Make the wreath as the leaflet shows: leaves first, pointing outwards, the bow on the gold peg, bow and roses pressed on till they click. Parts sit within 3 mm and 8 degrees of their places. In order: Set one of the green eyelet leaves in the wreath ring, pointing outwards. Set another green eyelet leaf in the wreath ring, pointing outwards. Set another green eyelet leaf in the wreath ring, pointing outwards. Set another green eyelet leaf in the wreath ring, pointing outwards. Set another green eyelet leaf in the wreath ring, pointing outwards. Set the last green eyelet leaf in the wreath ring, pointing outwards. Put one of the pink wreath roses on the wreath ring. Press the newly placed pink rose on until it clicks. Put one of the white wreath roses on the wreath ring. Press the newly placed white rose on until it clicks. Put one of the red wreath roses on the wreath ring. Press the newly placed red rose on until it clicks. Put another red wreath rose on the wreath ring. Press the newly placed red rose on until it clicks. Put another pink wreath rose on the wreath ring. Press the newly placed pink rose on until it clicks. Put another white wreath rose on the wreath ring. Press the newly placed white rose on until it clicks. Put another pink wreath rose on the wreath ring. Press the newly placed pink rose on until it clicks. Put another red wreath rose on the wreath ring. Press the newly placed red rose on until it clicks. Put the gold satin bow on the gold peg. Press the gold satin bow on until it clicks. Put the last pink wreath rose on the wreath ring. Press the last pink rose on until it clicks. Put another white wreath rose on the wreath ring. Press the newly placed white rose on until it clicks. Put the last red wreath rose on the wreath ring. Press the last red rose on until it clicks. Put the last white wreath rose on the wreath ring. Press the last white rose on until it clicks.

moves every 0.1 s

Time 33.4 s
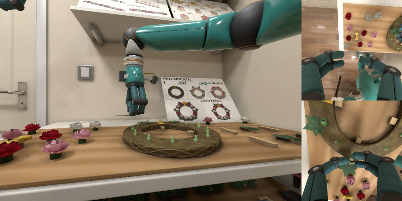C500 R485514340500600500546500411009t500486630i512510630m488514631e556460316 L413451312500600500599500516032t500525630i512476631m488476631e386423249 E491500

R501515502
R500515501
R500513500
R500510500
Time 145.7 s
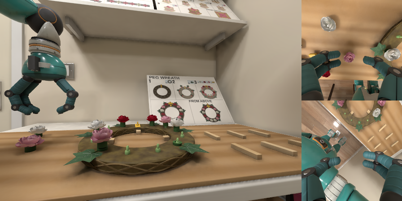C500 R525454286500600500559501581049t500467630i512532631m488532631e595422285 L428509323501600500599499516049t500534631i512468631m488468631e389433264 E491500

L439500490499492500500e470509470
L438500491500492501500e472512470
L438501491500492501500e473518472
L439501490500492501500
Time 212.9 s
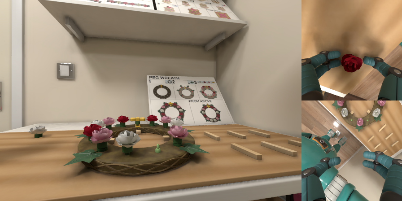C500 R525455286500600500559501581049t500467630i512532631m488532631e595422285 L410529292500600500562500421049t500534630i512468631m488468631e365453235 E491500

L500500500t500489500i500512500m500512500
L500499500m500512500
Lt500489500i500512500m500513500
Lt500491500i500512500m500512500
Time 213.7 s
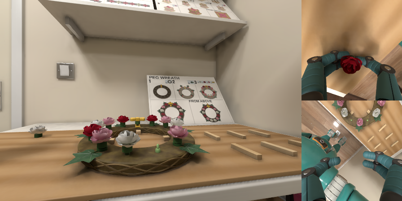C500 R525455286500600500559501581049t500467630i512532631m488532631e595422285 L410529292500600500562500421011t500516630i512488630m488487631e365453235 E491500

Lt500502498i500502499m500504498
Lt500496498i500505499m500506498
L500499500
L500491500i500504499m500505499
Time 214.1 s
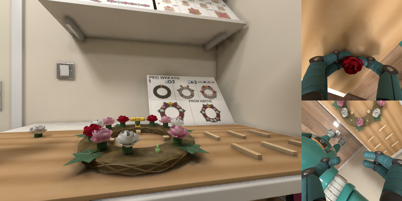C500 R525455286500600500559501581049t500467630i512532631m488532631e595422285 L410529292500600500562500421009t500517628i512491629m488490630e365453235 E491500

L501479500t500496499i500503499m500505499e501491495
L506464502500499500500m500506498
L515455504500497500500t500495499
L533466509499494500500t500496499i500502500m500505498
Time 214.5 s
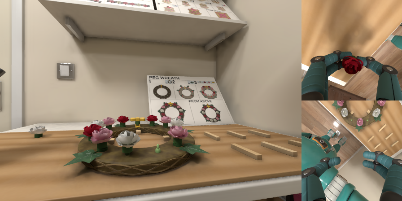C500 R525455286500600500559501581049t500467630i512532631m488532631e595422285 L413515293500600500563500423007t500517629i512493629m488491630e366449235 E491500

L550483515499491500500
L561495518500489500500t500498499i500501500m500504499e527485553
L564499518500488500500t500499499m500503499e534484554
L564500517500487500500e539488553
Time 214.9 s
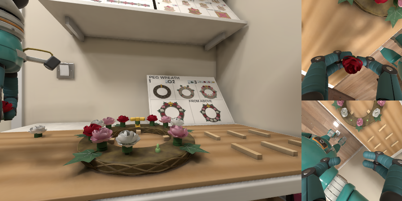C500 R525455286500600500559501581049t500467630i512532631m488532631e595422285 L438510300500600500575500433008t500517629i512493630m488492631e377443256 E491500

L563500517500487500500i500499500e544490549
L563500517500488499500t500499500m500502499e548491544
L564500518501488499500e552493540
L564500518501488499500e555495535
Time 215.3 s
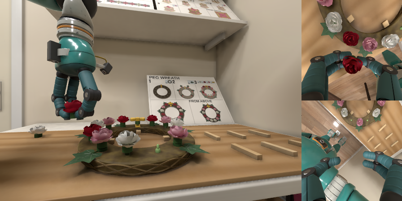C500 R525455286500600500559500581049t500467630i512532631m488532631e595422285 L462510306500600499585500447009t500517629i512492630m488492631e399439277 E491500

L564501517500488500500e557497530
L563500517500488500500e558500525
L563500517501488499500e560502520
L560500516501489499500e558503514
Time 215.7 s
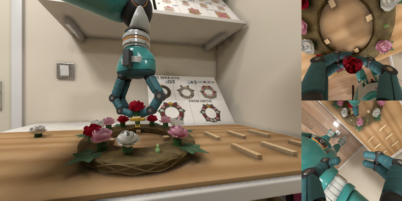C500 R525455286500600500559501581049t500467630i512532631m488532631e595422285 L494510315500600499594500466009t500518630i512492630m488492631e425438288 E491500

L555500515501490500500
L543500512500492500500
L530500508500494499500
L519500506501496499500
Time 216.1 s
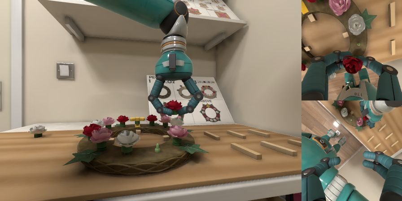C500 R525454286500600500559501581049t500467630i512532631m488532631e595422285 L513510320500600499597500478009t500517630i512492630m488492631e445441291 E491500

L512500504
L508500502501499500500
L504500501
L502500501
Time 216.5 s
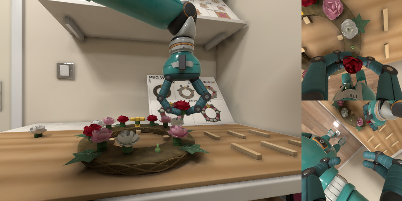C500 R525454286500600500559501581049t500467630i512532631m488532631e595422285 L517510321500600500598500480009t500517630i512492630m488492631e449442291 E491500

hold
hold
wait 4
L500508502
L500516503
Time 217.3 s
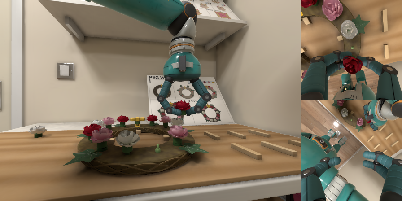C500 R525454286500600500559501581049t500467630i512532631m488532631e595422285 L517511321500600500598500480009t500517630i512492630m488492631e449443291 E491500

L500520503
L500519503
L500515503
L500512501
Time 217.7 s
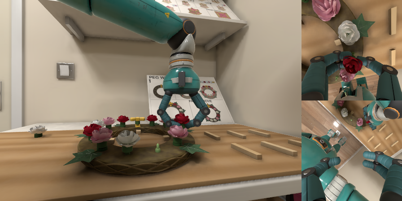C500 R525454286500600500559501581049t500467630i512532631m488532631e595422285 L517519323500600500598500480009t500517630i512492630m488492631e450447293 E491500

L500509500
L500506500
L500505500
L500505500
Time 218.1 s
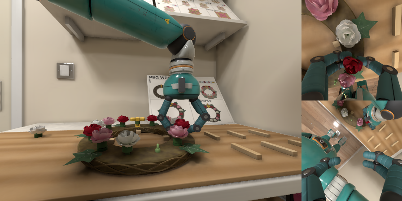C500 R525454286500600500559501581049t500467630i512532631m488532631e595422285 L518522323500600500598500480008t500517630i512492630m488492631e450449293 E491500

L499504500
hold
hold
hold
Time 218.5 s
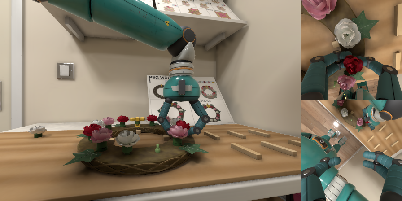C500 R525454286500600500559501581049t500467630i512532631m488532631e595422285 L517523323500600500598500480008t500517630i512492630m488493631e450449294 E491500

hold
Lt500499500
Lt500499500m500500501
Lt500502500i500498500m500498500
Lt500503500i500497500m500497500
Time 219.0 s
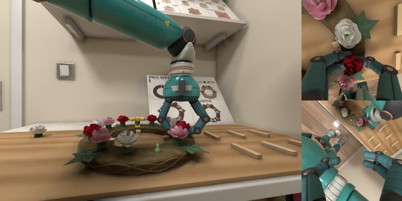C500 R525454286500600500559501581049t500467630i512532631m488532631e595422285 L517523323500600500598500480009t500518630i512491630m488492631e450449294 E491500

L500500500t500504499i500495500m500495499
Lt500507499i500490500m500488500
Lt500515499i500482500m500481500
Lt500514503i500481501m500480501
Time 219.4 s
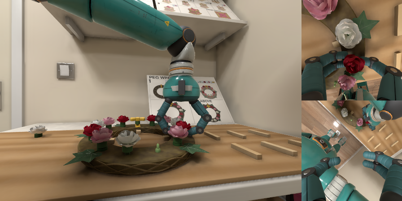C500 R525454286500600500559501581049t500467630i512532631m488532631e595422285 L517523323500600500598500480022t500524629i512485630m488485631e450449294 E491500

Lt500507501
Lm500493500
hold
hold
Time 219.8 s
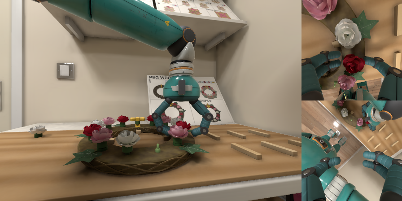C500 R525454286500600500559501581049t500467630i512532631m488532631e595422285 L517523323500600500598500480049t500534630i512468631m488468631e450449294 E491500

hold
hold
L500494500
L500486500
L500477500
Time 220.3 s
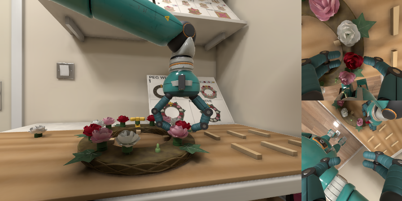C500 R525454286500600500559501581049t500467630i512532631m488532631e595422285 L517519323500600500598500480049t500534630i512468631m488468631e450448293 E491500

L499474500e500485495
L492481502
L484490503
L481497503499500500500
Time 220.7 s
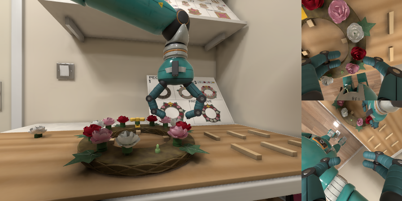C500 R525455286500600500559501581049t500467630i512532631m488532631e595422285 L513512324500600500598500480049t500534630i512468631m488468631e447443292 E491500

L484500503
L492504501
L498507500
L500510500
